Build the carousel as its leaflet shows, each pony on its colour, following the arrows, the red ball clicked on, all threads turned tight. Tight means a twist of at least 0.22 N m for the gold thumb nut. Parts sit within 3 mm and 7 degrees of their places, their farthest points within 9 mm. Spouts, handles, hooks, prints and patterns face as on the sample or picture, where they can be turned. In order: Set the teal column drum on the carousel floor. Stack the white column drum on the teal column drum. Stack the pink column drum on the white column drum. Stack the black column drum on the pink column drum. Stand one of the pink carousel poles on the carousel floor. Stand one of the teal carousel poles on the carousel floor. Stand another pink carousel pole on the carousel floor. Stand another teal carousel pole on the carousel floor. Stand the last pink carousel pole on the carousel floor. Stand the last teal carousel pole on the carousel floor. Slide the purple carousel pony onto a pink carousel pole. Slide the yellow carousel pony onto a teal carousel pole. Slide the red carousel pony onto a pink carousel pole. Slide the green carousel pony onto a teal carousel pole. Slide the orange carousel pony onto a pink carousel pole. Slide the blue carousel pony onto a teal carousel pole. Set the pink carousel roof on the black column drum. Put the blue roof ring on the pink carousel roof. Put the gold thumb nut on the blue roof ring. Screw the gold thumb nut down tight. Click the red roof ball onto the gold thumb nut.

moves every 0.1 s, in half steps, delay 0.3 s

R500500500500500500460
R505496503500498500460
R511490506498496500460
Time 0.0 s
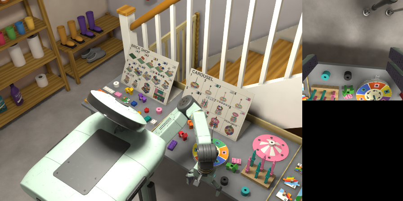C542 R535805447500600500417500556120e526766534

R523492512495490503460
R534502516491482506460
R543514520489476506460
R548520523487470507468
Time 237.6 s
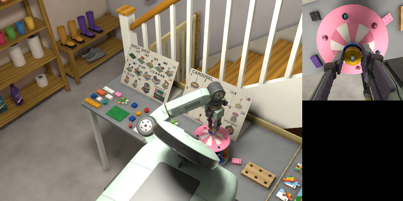C542 R557801533501600500542500409032e475771509

R495502503502614502500e498498498
R495502505502616502500e498500498
R495502505502618500500e498500498
R495502505502616500500e497498496
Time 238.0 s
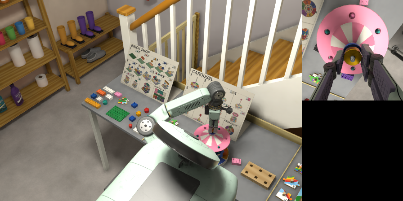C542 R557801533501600500463500407032e475772509

R495502507502614500500e497498496
R495502507504616499500e500506502
R497502507504616499500e498502500
R497502507502614500500e497496496
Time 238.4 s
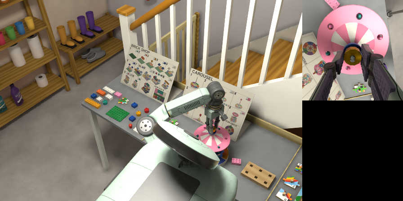C542 R557801533501600499407501464032e475772509

R497502507502614500500e500500500
R497502507502614500500
R499502506502610498500e502518510
R499502506502570498500e498500498
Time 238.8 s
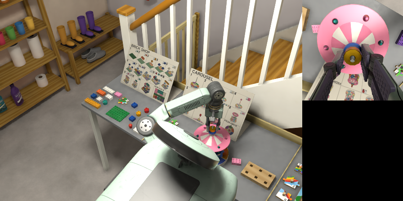C542 R557801533500600499410501544032e476772509

R499502506502526500500
R499502506502506500500
hold
R499502506502500500510
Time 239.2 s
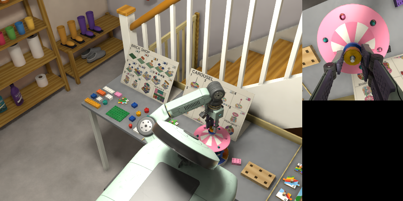C542 R557801533500600499452501588032e476773511

hold
R501502504
hold
R500500500500492500500
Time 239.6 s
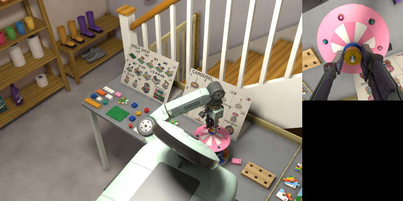C542 R557802533500600499453501588036e476774511

R500500500500454500500
R500500500500412500500e492456471
R500498498500390500500
R500498500500386500500e496468478
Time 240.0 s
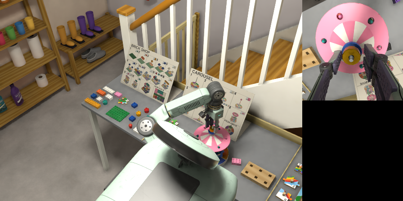C542 R557802534500600499449501586042e475772510

R500500500500386500500e499494496
R500500502500384500500e497496496
R500500500500386500500e497498496
R500498500500388500500e498504500
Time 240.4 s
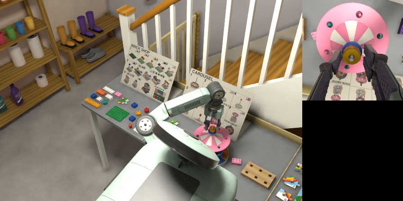C542 R557802534500600500401500515042e475765505

R500500500500384498500e497498496
R500500500500384498500e498498498
R498500500498386500500e500502502
R500500500498388500500e503504504
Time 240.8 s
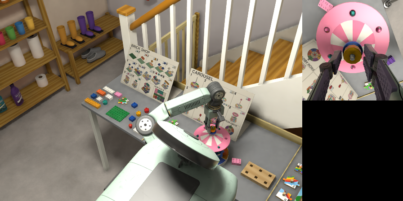C542 R557802534501600500422501438042e474765505

R500500500500386500500e502502502
R500498500500384500500e500498500
R500500500500386500500e500498498
R500500500500386500500e500500500
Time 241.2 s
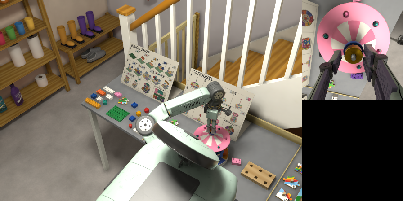C542 R557802534501600500492500400042e474765505

R500500500500384500500e503506505
R500498500500384500500e502496500
R500500500500386500500e502496498
R500500500500384500500e500502502
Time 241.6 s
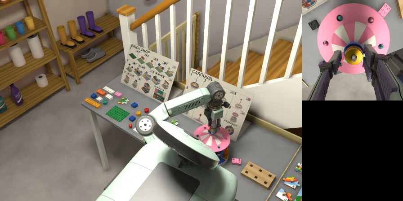C542 R557801534500600501559500420042e475765505

R500500500498384500500e500500500
R500500500498388500500e500496498
R500500500500388500500e500502502
R500500500500386500500e499510506
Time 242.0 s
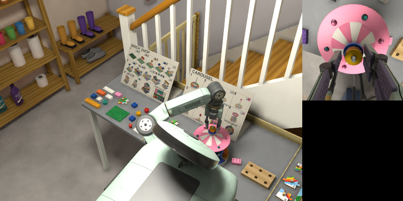C542 R557801534500600500600500500042e475765505

R500500500500386500500e500498498
R500498500500384500500e500498498
R500498500500384500500e500496498
R500500500500392500500e500500500
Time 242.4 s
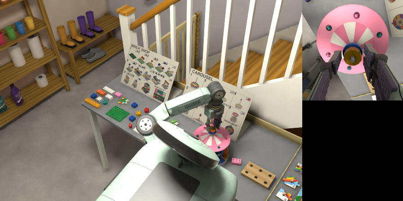C542 R557801534500600500576500564042e475765505

R500500500500430500500
R500500500500472500500
hold
hold
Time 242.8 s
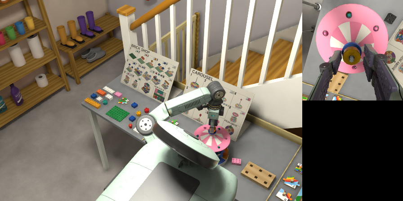C542 R557801534500600500509500600042e475764505

R500500500500502500480
hold
hold
hold
